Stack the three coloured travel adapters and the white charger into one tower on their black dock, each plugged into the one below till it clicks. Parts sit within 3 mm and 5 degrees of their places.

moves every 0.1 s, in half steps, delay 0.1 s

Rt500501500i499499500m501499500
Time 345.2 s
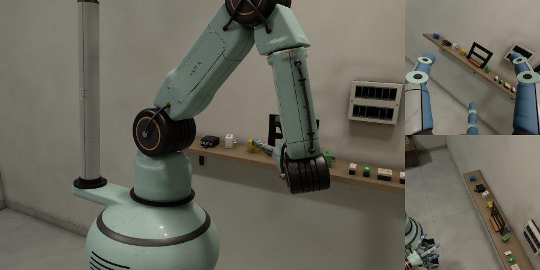C518 R550577464509513599599509489142t500418647i571541647m429541647e523490430

Rt500507500i493496501m507496501
Ri477487506m523487506
Ri474485505m526485505
Ri475485503m526485503
Ri475485499m525485499
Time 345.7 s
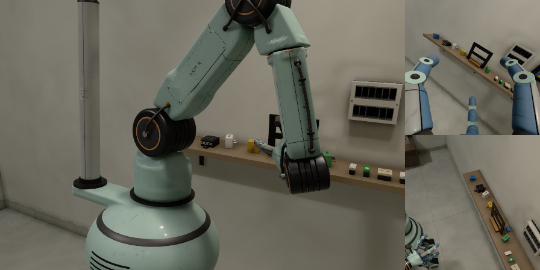C518 R550577464509513599599509489108t500425647i548528652m452528652e523490430

Ri475486497m525486497
Ri478487496m522487496
Ri482490496m518490496
hold
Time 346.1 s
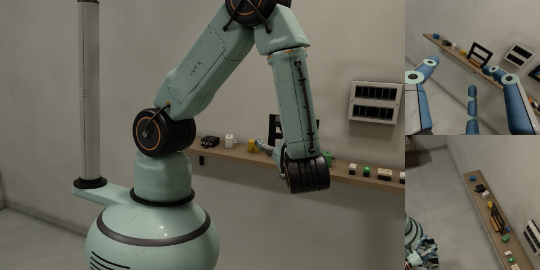C518 R550577464509513599599509489069t500425647i523513650m477513650e523490430

Rt500499500
hold
hold
hold
B503504500
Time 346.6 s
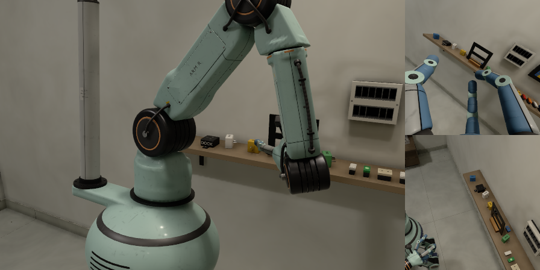C518 R550577464509513599599509489054t500424647i512507647m488507647e523490430

B509510500
B515517500
B520523500
B524527500
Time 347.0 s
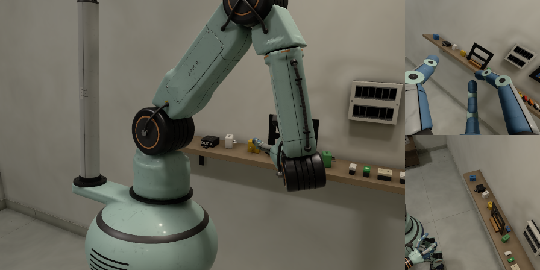C518 R548577470509513599599509489053t500424647i512507647m488507647e520490438

B527531500
B529533500
B531534500
B530534500
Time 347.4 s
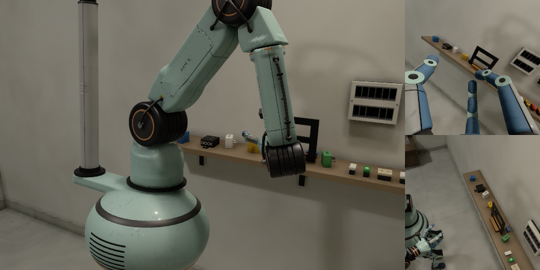C518 R543577485509513599599509489053t500424647i512507647m488507647e516490451

B528532500
B526529500
B523525499
B518520499
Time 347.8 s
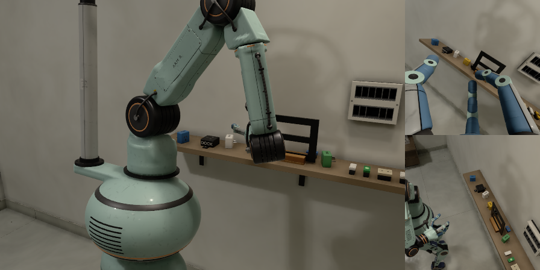C518 R537577506509513599599509489053t500424647i512507647m488507647e509490473

B512514500
B506508500
hold
hold
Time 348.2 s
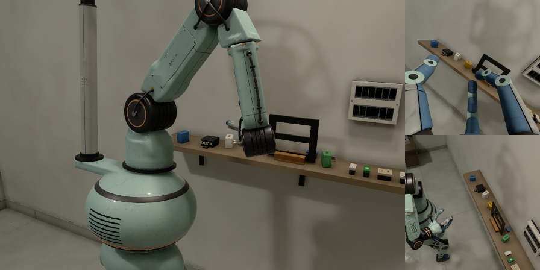C518 R535577512510513599599509489053t500424647i512507647m488507647e507490478

hold
hold
hold
R499502510498498499500
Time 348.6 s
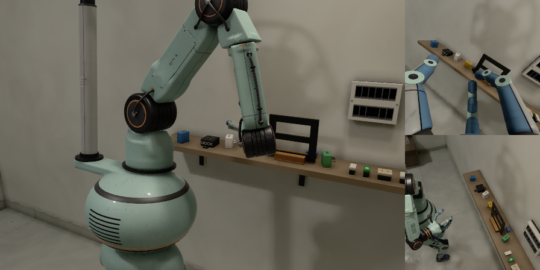C518 R535577512510513599599509489053t500424647i512507647m488507647e508490478

R497504521496496499500
R495510543493492499500
R492514564490486499500
R486518580487482497500
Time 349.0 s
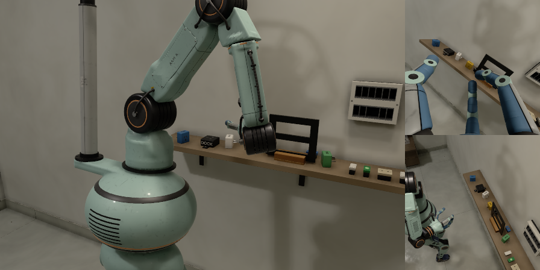C518 R534579519505517598599508494053t500424647i512507647m488507647e509488485

R481520592485482495500
R479522598484480494500
R479522595483480496500
R477522597483480496500
